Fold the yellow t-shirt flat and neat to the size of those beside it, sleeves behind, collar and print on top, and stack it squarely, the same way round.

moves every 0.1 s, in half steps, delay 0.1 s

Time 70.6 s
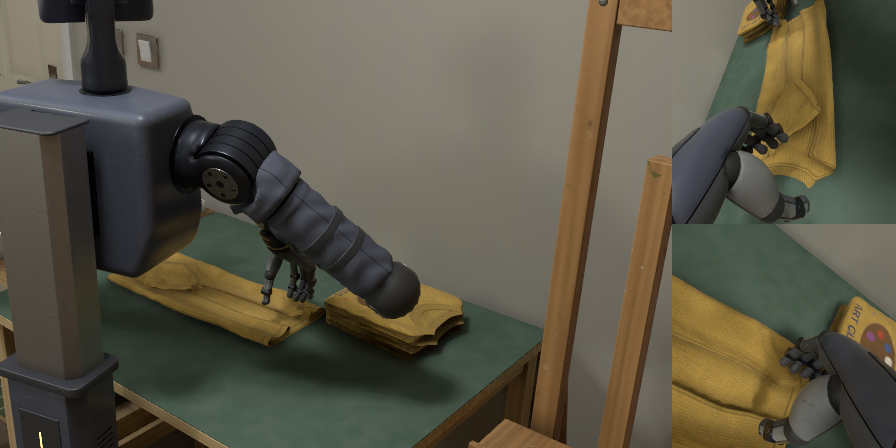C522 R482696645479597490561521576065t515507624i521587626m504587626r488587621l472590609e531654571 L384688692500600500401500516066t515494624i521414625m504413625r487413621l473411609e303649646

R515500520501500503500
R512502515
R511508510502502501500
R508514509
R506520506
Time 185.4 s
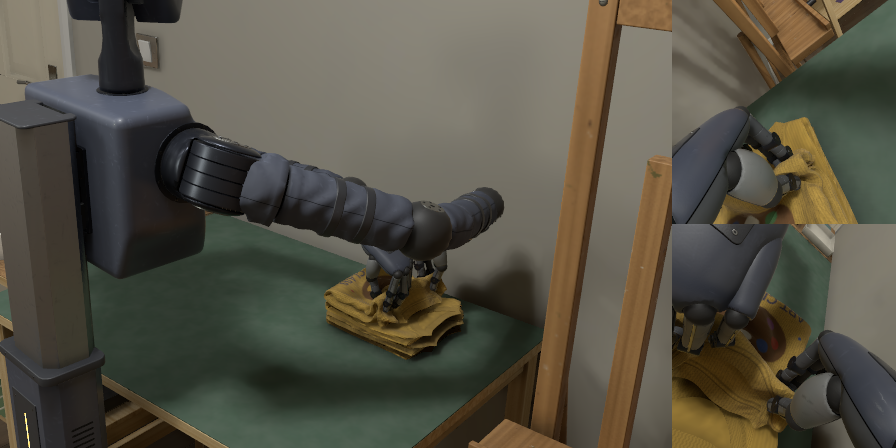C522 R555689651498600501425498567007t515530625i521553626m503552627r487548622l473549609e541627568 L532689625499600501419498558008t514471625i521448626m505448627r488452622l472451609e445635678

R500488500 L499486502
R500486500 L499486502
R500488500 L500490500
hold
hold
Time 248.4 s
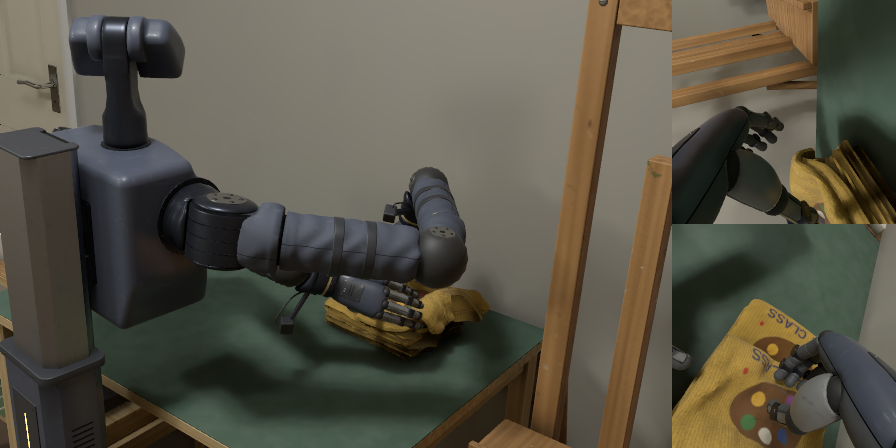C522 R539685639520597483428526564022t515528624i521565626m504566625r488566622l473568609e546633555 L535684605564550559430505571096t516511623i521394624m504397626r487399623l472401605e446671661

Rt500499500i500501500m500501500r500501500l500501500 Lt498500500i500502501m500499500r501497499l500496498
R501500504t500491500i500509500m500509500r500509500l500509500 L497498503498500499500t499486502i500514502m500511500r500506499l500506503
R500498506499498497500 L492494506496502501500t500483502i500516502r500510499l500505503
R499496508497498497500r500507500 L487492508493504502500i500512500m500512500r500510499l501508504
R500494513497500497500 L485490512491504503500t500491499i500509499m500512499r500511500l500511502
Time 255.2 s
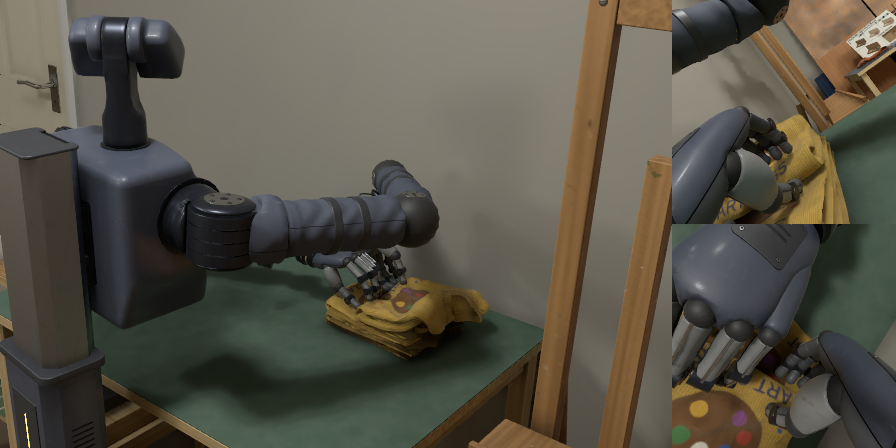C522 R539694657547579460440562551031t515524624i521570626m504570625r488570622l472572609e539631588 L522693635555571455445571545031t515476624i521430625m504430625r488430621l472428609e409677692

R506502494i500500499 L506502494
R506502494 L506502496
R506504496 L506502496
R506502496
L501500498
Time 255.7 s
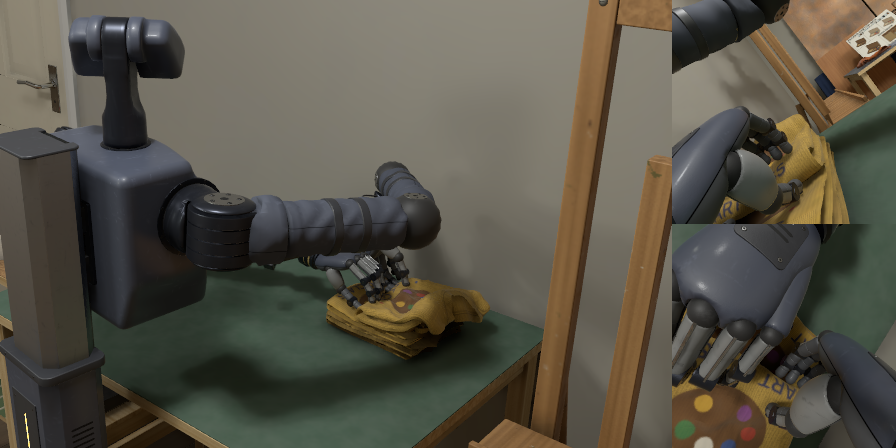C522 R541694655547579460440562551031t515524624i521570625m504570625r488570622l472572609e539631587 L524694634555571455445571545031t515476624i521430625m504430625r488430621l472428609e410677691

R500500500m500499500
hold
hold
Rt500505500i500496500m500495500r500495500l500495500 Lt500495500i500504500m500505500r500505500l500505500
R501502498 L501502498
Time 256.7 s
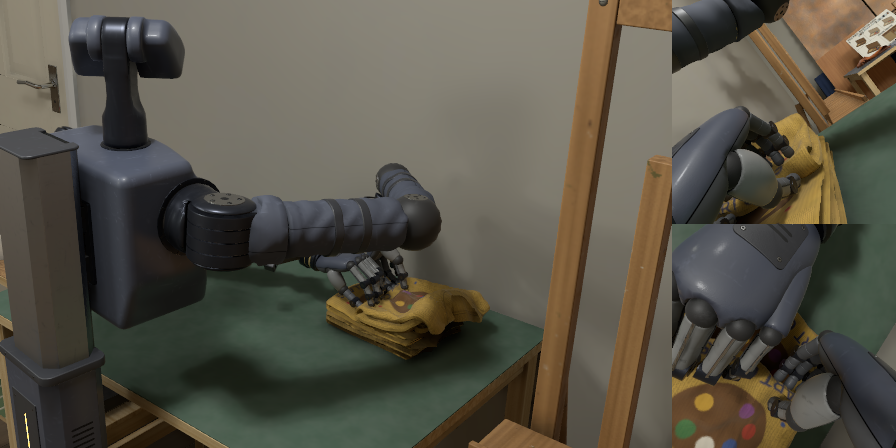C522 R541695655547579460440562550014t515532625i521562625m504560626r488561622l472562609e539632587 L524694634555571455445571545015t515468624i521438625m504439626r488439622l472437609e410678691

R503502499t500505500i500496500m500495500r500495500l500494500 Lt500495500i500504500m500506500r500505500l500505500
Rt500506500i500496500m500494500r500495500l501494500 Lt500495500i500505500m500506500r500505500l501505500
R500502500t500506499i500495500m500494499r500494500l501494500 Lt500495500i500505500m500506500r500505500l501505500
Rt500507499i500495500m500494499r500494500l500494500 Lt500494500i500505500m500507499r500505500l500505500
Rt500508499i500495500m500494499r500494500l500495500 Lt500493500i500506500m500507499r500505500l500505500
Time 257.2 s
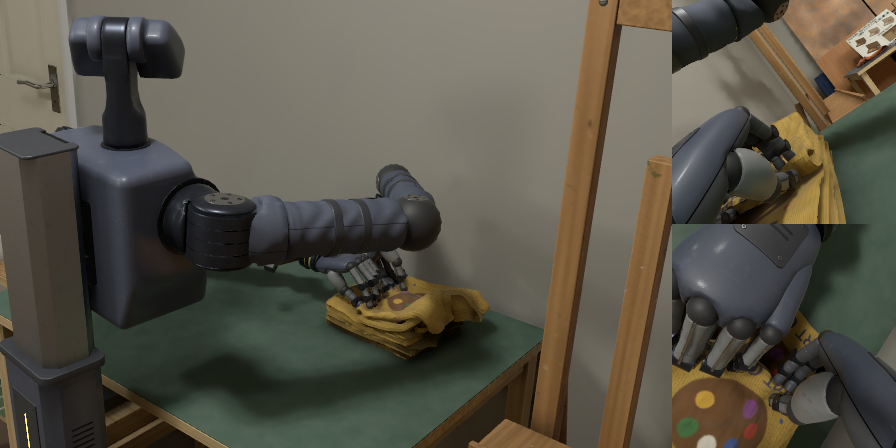C522 R541695655547579460440562550004t515536625i521557626m504554626r487552622l472551610e539632587 L524695634555571455445571545004t515465626i521444626m504447626r488448622l472446609e410678690

Rt500503499i500494499m500494499r500494500 Lt500492499i500506500m500507499r500505500l500505500
Ri500493499m500493499 Lt501495499i500508499r500504500l500504500
Ri500493499 Lt501493498m500504498
Ri500493499 Lt502475491i499512495m501508495
Rt500514497i499494498m501495498 Lt505459481i497519491m501512493
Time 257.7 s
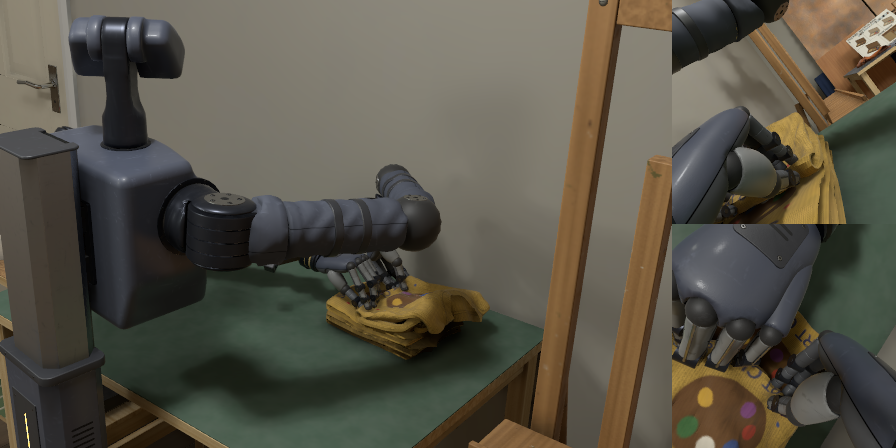C522 R541695655547579460440562550003t515532626i522552626m503549627r487547622l472549610e539632587 L524695634555571455445571545002t514465626i522448626m503448627r488452622l472451609e410678690

Rt503531488i498486494m501491495 Lt507449471i497526487m502516491
Rt505546476i497479489m502487492 Li496526487
Rt507551471i497477487m502485491
Li497528485m503516491
Ri497475487
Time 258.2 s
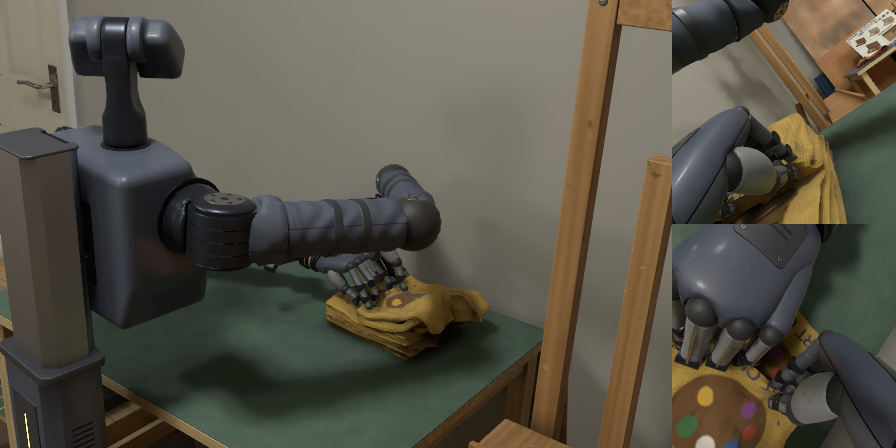C522 R541695655547579460440562550001t515535626i522551626m504551627r487547622l472549610e539632587 L524695634555571455445571545000t515461626i521446627m503449627r488452622l472451609e410678690

hold
Li497529486
hold
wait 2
R500498500 L500498500
R499494502 L500496500e502490507
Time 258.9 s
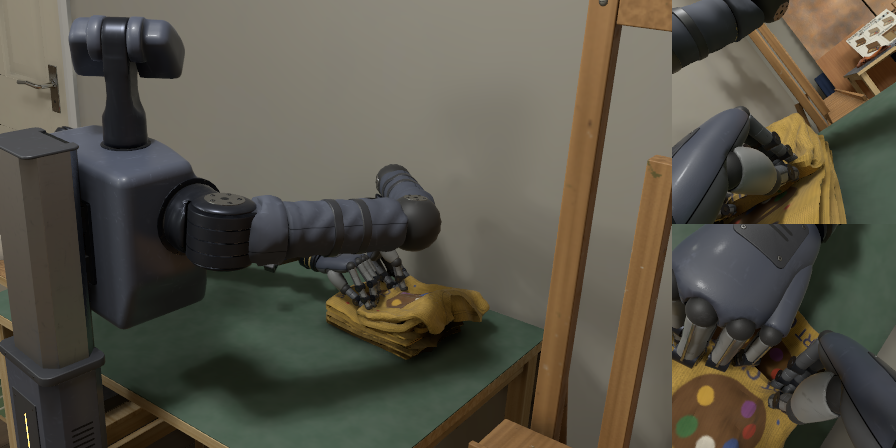C522 R541695655547579460440562550001t515535626i521552626m504551627r487547622l472549610e539632587 L524695634555571455445571545000t516461626i522446627m504449627r488452622l472451609e410678690

R497492501 L497494501
R497492503 L497492503
R495492503 L495492503500502500500
R495492503 L495492503
R494492504 L494492504
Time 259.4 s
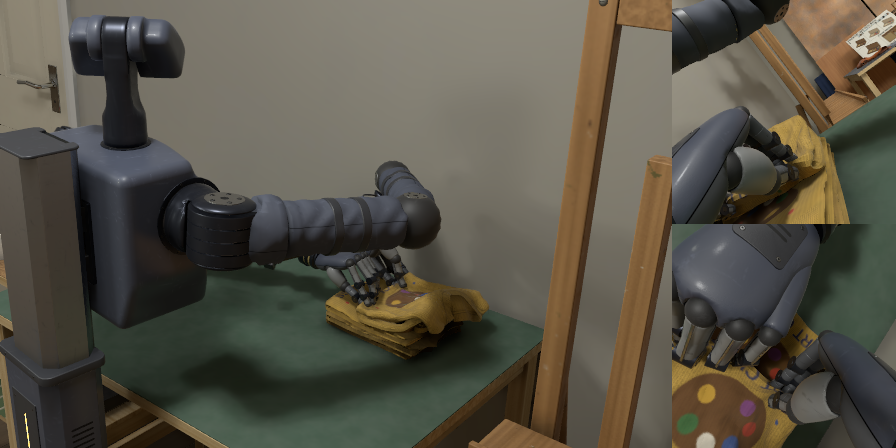C522 R540693656547579460440562550001t515535626i521552626m504551627r487547622l472549610e539631587 L523693634554571455446571545000t516461626i522446627m504449627r488452622l472451609e410676692

R494492506 L494494504
R494494506 L494494504
R492496504 L494496506
R492496506 L494498506
R491496508500498500500 L492498506
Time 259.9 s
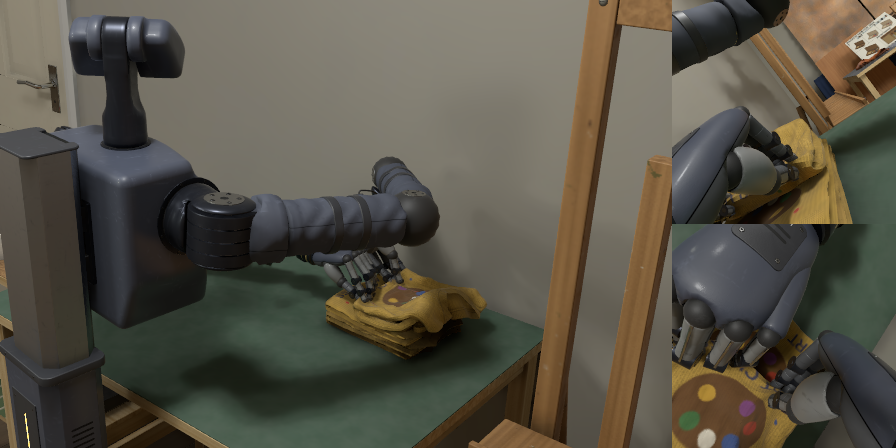C522 R538692657547579460440562551001t515535626i521552626m504551627r487547622l472549610e538630589 L521692636554571455446571545000t516461626i522446627m504449627r488452622l472451609e408675693

R491498508 L491496508
R491498508 L491498508
R491498508 L489498507
R489498507e496490511 L489500507
R489498507e496490511 L489500507
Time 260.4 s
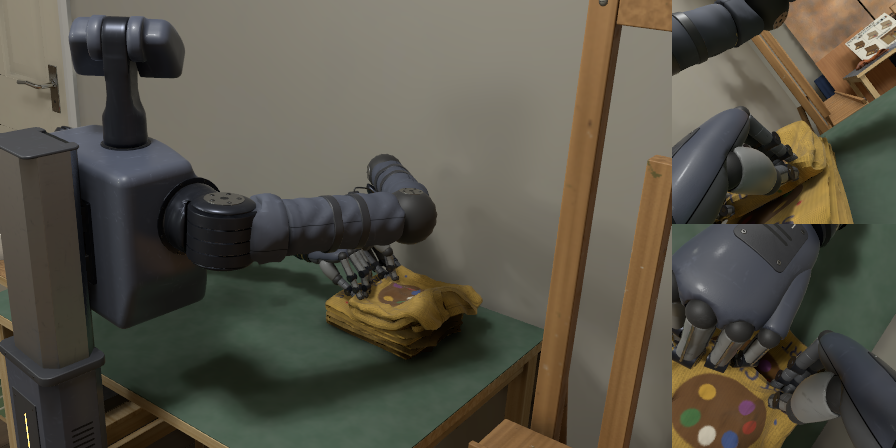C522 R536691659547579461439562550001t515535626i521552626m504551627r487547622l472549610e537629591 L519691638555571455446571545000t516461626i522446627m504449627r488452622l472451609e405675695

R491498510e496500507 L489498507
R491498508e496504507 L491498508
R491500508e496498505 L491500508
R492500506e497498509 L491502508
R492498506 L494500506
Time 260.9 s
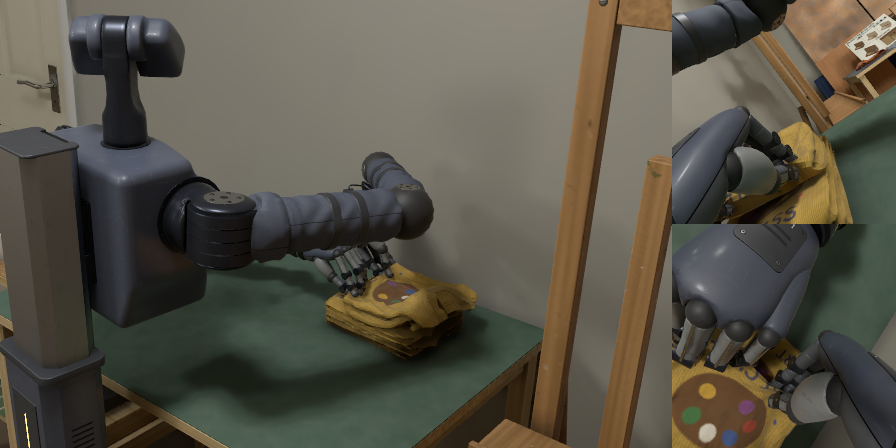C522 R533691661547579461439562550001t515535626i521552626m504551627r487547622l472549610e536629594 L516691640554571455446571545000t516461626i522446627m504449627r488452622l472451609e403676696

R492498506 L494498504
R494498504 L495498503
hold
L499500502
L499500502
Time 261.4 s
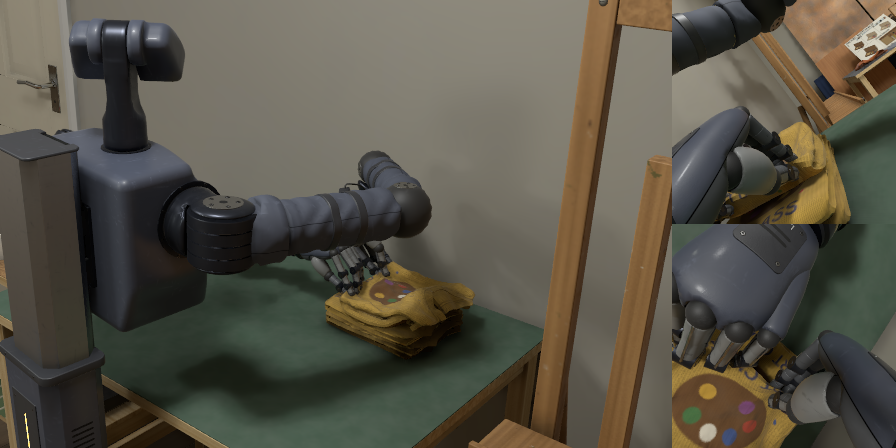C522 R532691662547579461439562550001t515535626i521552626m504551627r487547622l472549610e536629594 L515691641555571455446571545000t516461626i522446627m504449627r488452622l472451609e402676696

hold
hold
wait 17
R497500501
R497500503 L497500501
R494500504 L494500504
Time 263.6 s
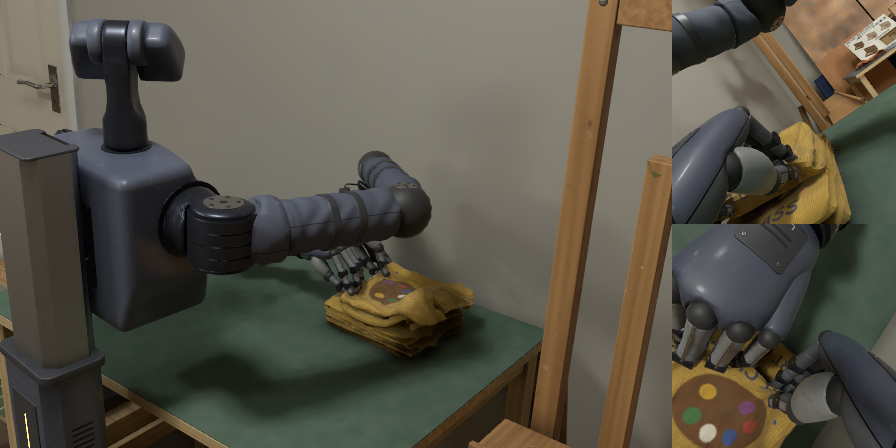C522 R532691663547579461439562550001t515535626i521552626m504551627r487547622l472549610e536629595 L515691641554571455446571545000t516461626i522446627m504449627r488452622l472451609e401676696

R492500506 L492500506
R492500506 L492500506
R494498506 L492500506
R494498506 L494500506
R494500506 L494498506
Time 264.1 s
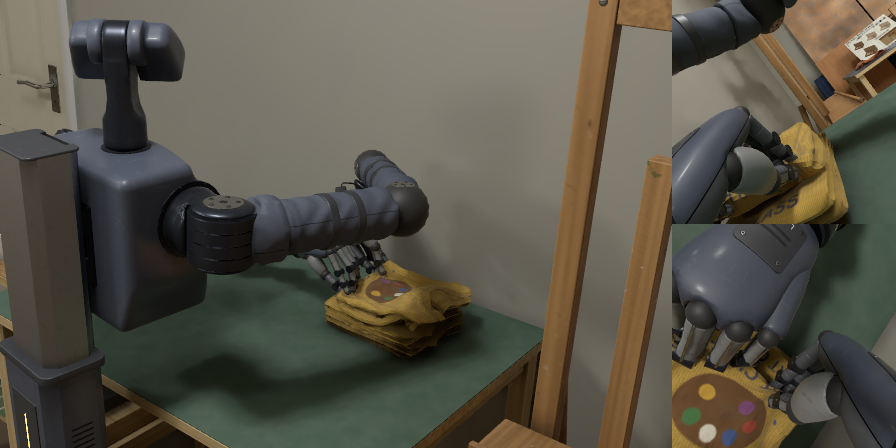C522 R530691664547579461439562550001t515535626i521552626m504551627r487547622l472549610e535629596 L513691643555571455446571545000t516461626i522446627m504449627r488452622l472451609e399676697

R494500506 L492498506
R492500506 L492500506
R492500504 L494500506
R494500504 L494500506
R494500506 L492500504
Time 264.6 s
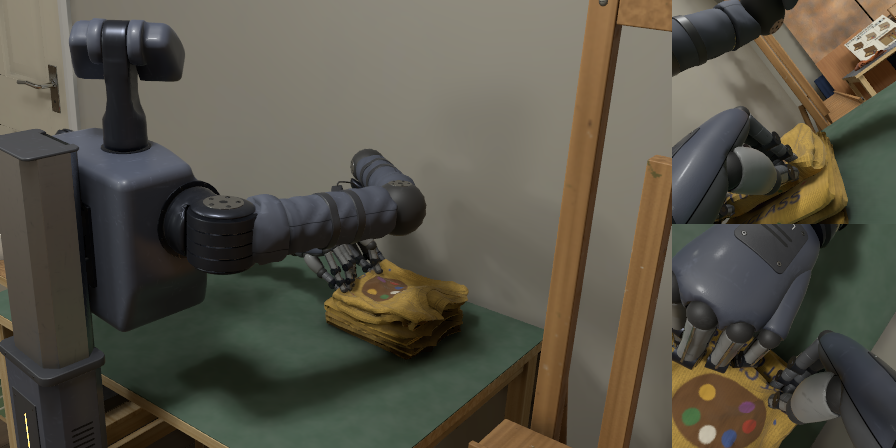C522 R528691666547579461439562550001t515535626i521552626m504551627r487547622l472549610e534629598 L511691644555571455446571545000t516461626i522446627m504449627r488452622l472451609e397676697

R492500506 L492500504
R492498506 L494500506
R492498506 L494500506
R494500506 L492500506
R494500506 L492500506
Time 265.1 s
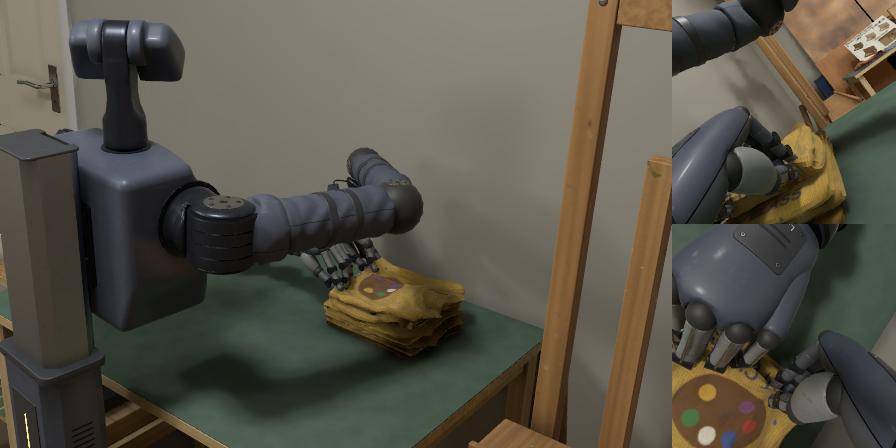C522 R526691668547579461439562550001t515535626i521552626m504551627r487547622l472549610e532630600 L509691646555571455446571545000t516461626i522446627m504449627r488452622l472451609e395676698

R494500504 L494500506
R495500503
hold
hold
hold
hold
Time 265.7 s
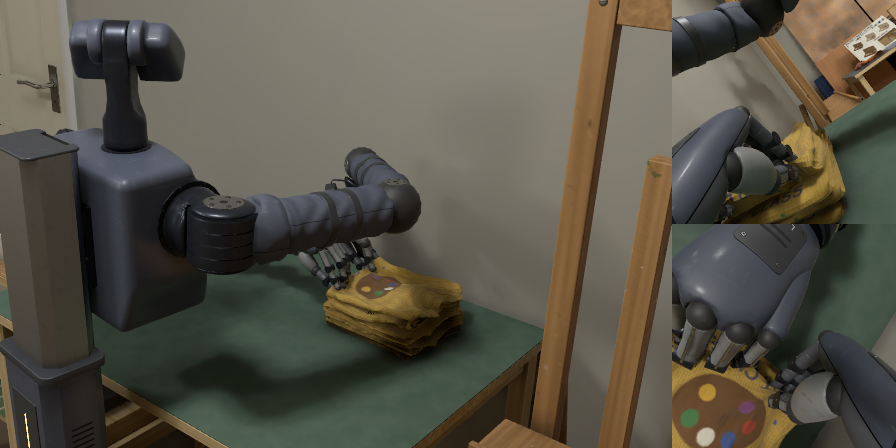C522 R525691668547579461439562550001t515535626i521552626m504551627r487547622l472549610e532630601 L509691647555571455446571545000t516461626i522446627m504449627r488452622l472451609e394676698

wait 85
R497500501 L497500501
R496500505 L494500504
R494500504 L492500506
R494500504 L492502504
R494502504 L492502504
R494502504 L494502504
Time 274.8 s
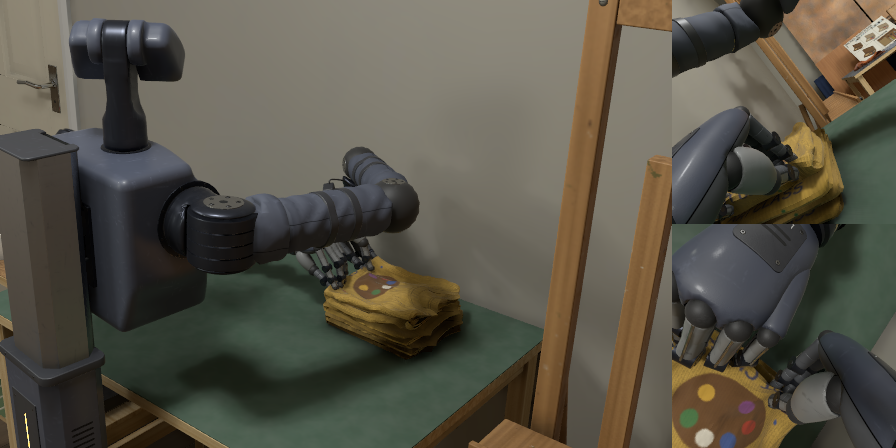C522 R524691670547579461439562550001t515535626i521552626m504551627r487547622l472549610e531630602 L507691648555571455446571545000t516461626i522446627m504449627r488452622l472451609e392677698

R494500504 L494502506
R494500504 L494500506
R494500504 L492500504
R494502506 L492500504
R494502506 L494500504
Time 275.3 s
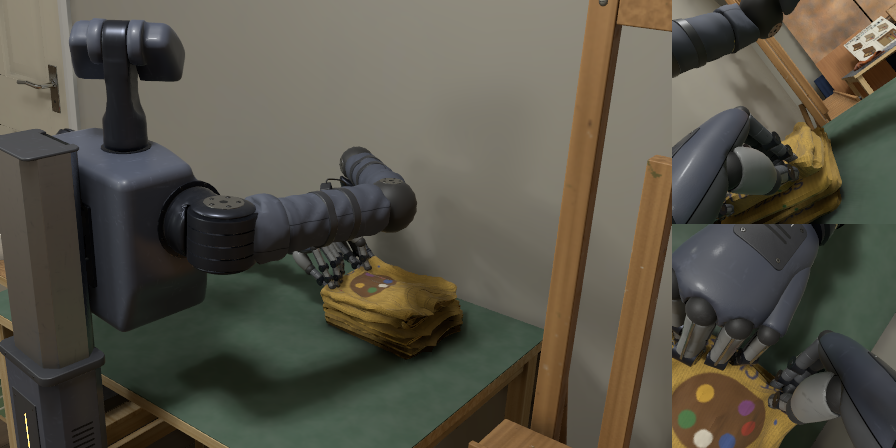C522 R522692671547579461439562550001t515535626i521552626m504551627r487547622l472549610e530630603 L505691649555571455446571545000t516461626i522446627m504449627r488452622l472451609e390677698

R496500505 L494502504
hold
hold
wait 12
R500504500 L500502500
R501506498 L501504498
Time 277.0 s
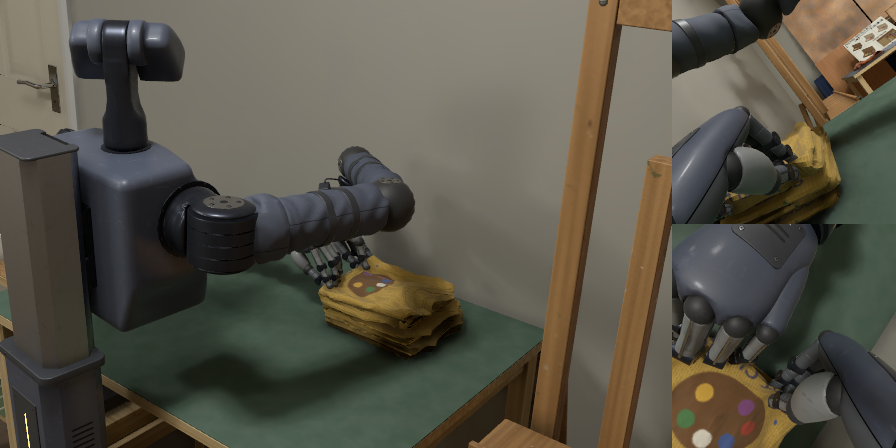C522 R522691671547579461439562550001t515535626i521552626m504551627r487547622l472549610e529631604 L504692650555571455446571545000t516461626i522446627m504449627r488452622l472451609e389677698

R501506498 L501506498
R501506498 L501508498
hold
hold
hold
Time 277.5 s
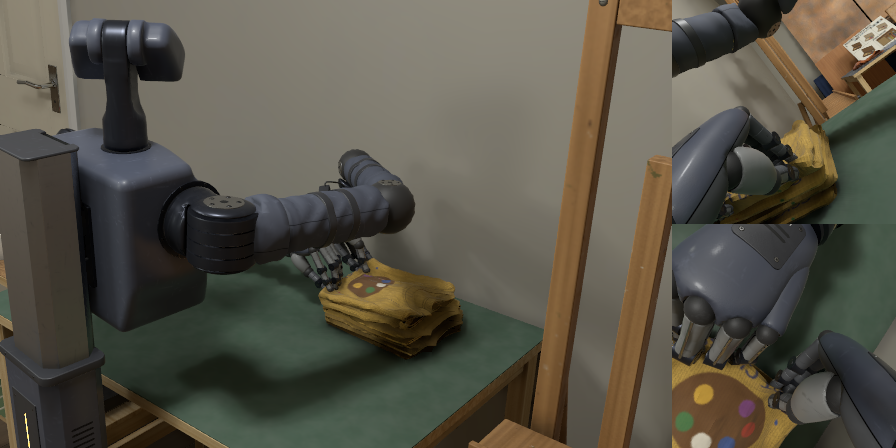C522 R522693671547579461439562550001t515535626i521552626m504551627r487547622l472549610e530631604 L505693649555571455446571545000t516461626i522446627m504449627r488452622l472451609e389678697

Rt506549472
Rt505542478i498479490m501488493r500503500l499503500 Lt505459478i497523489m501512493r499497500l499497501
Rt502517493i499499498m500506499r499514501l497513501 Lt501485492i499504496m500495498r499488501l498487502
Rt500490499i500518501m501523501r499524500l498523501 Lt499513499i499484500m499482500r499478501l499476501
Rt500479499i500520499m502524499r499524501l501526500 Lt498525500i499480500m498480499r500477500l501475499
Rt500473500i500524498m502519498r501513499 Lt499529500i499477498m498483498r501485499
R500500500t500485500i500514499r501509499 Lt499516500i500488499m499488499r501490499l502491499
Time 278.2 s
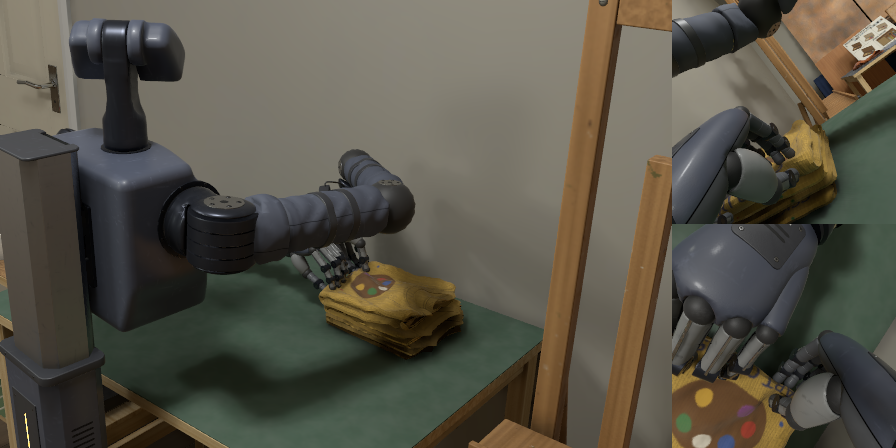C522 R522693671547579461439562550039t515519624i521572625m503575626r486573623l472577610e530631604 L505693649554571455446571545039t515481625i521426626m504428626r487428622l471424610e389678697

Rt500496500i500506500m501503499l501503499 Lt500504499i500496499m500494499r501494499l501496499
Rt500501500
Lt500498500
Ri500499500l500501500
hold
hold
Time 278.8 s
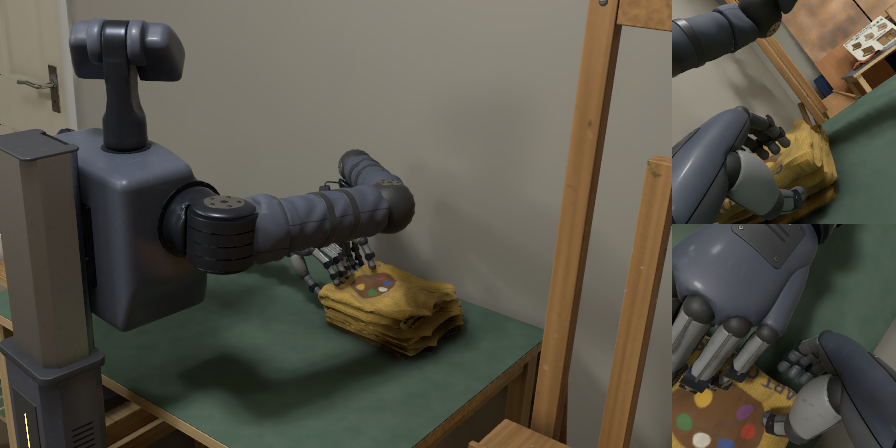C522 R522693671547579461439562550048t515515624i521578625m504578625r487578622l472580609e530631604 L505693649554571455446571545047t515484624i521422625m504422625r488422621l472420609e389678697

Lm500500501
R500498500 L500498500
R500496500 L500496500
R500496500 L500496500
R498496499 L499496502
R497494501 L497496501e499490508
R497494503 L497494501e499490508
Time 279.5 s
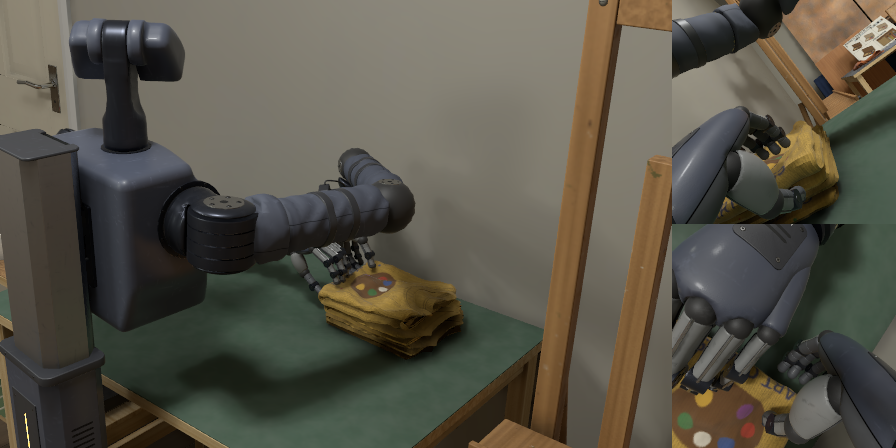C522 R522692671548579461439562550048t515515624i521578625m504578625r487578622l472580609e530631604 L504692649554571455446571545047t515484624i521422625m504422626r488422621l472420609e389677698

R497494503 L497494503
R497494503 L496494505
R494494504 L494494504
R489496509 L489494507
R484496511 L486494510
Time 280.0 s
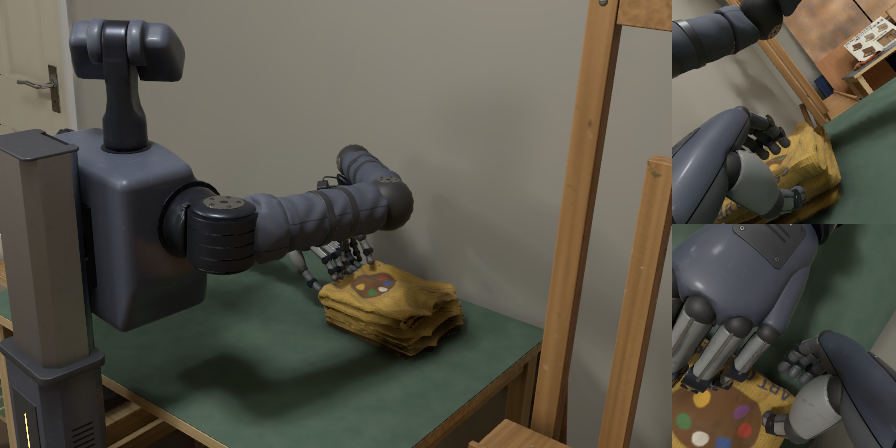C522 R520691673547579461439562550048t515515624i521578625m504578625r487578622l472580609e528630605 L503691651554571455446571545047t515484624i521422625m504422626r488422621l472420609e388675699

R483494513 L485494512
R485494512 L485494514499500502500
R488492511502502501500 L486494510
R491490508503502503500e499488504 L489490507503500503500
R494484504504500506500e504488495 L492486506504500506500e496476518
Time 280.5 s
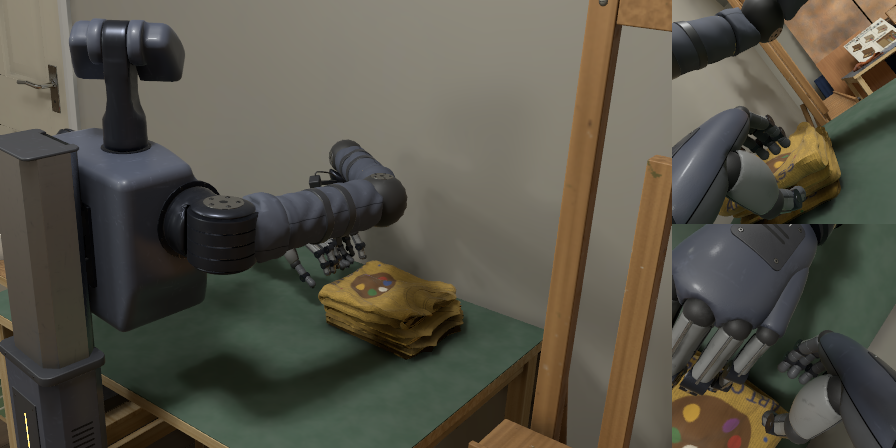C522 R517689676546580461439560551048t515515624i521578625m504578625r487578622l472580609e526629608 L499689654553572455445570546047t515484624i521422625m504422626r488422621l472420609e384674701

R497478503506500506500 L492482506504500506500e499466516
R497474501506500506500 L493480502504500506500
R496476499506500508500 L494482500504500506500
R500472500506500506500 L496480501504500506500
R500474500504500506500 L496480501504500506500
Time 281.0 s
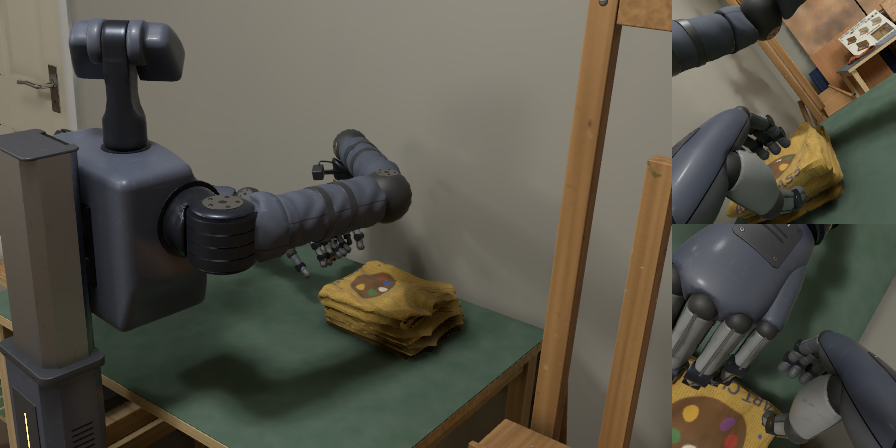C522 R516682677541585466435553554048t515515624i521578625m504578625r487578622l472580609e529627605 L497684655549577459441564548047t515484624i521422625m504422626r488422621l472420609e384665706

R500478500503500505500 L496482501505500504500
R500480500503500503500 L496484499503500503500
R500486500 L498490499501500503500
hold
hold
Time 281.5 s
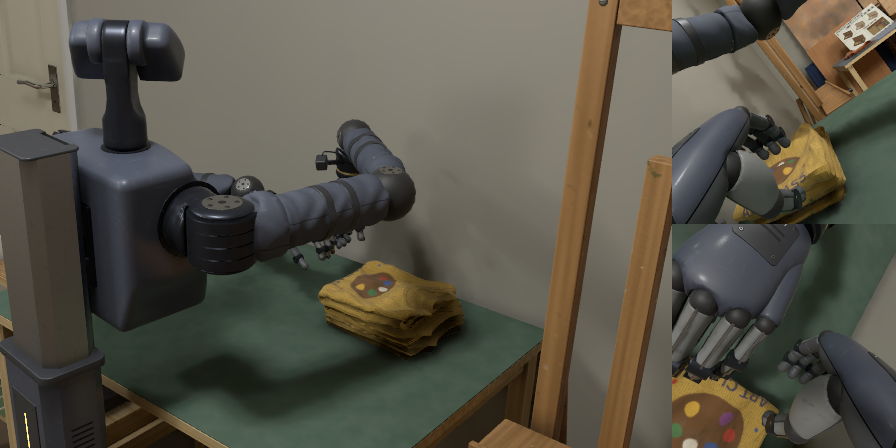C522 R515678677539586468434551555048t515515624i521578625m504578625r487578622l472580609e530625604 L496681655547579461439561550047t515484624i521422625m504422626r488422621l472420609e384661708

L501500498
R503498497501500503500 L500498494503500499500
R508498494 L500494487505500497500
R511496493 L502492482507500498500
R511496493501500503500 L504494480509500499500
R513494492503500503500 L503494478509498497500
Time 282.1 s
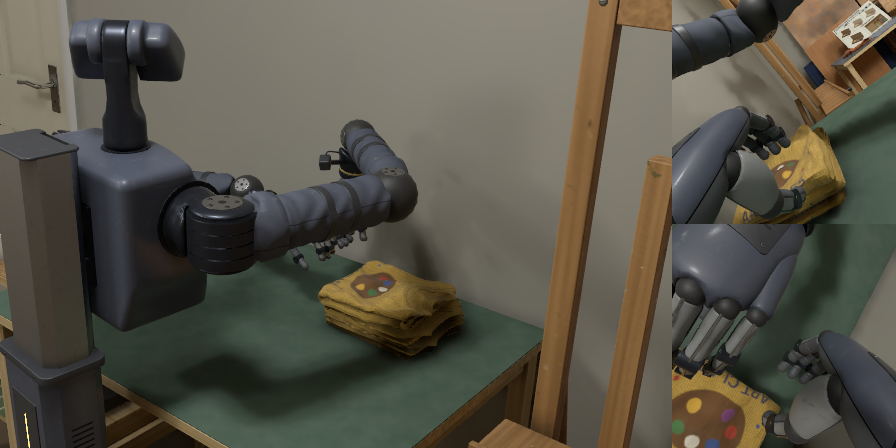C522 R517677676538587468433549556048t515515624i521578625m504578625r487578622l472580609e531625602 L497680652548580464440560553047t515484624i521422625m504422626r488422621l472420609e386658709

R516494490 L502492473510498495500
R518494489503502503500 L503490472512500496500e522466511
R519494487503502503500 L506492470514500496500
R521494486503500503500 L507494466514498496500
R521494486503500503500 L508494465514498496500
